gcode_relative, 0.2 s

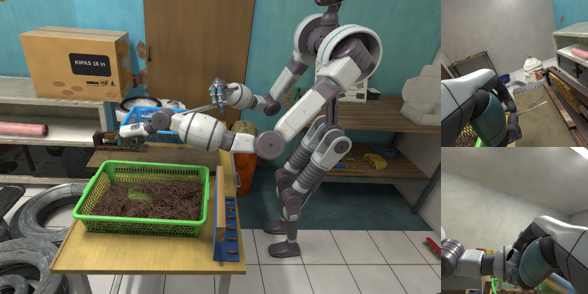R 531 123 294, -10 87 -48, 36 48 80, 25, tips 21 35 154, 30 80 154, 6 81 154. L 947 234 121, 27 -18 -94, -96 -16 -24, 0, tips 24 -44 133, 28 -67 135, 9 -54 81. Base. Camera 634 1310 816, -8 -85 -53, -100 5 8

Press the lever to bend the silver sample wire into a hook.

T1 G91 G1 X0.0 Y0.0 Z0.0 A0.0 B0.0 C0.0 S10.6
T2 G91 G1 X17.1 Y-3.7 Z-22.1 A0.0 B0.0 C0.0 S0.2
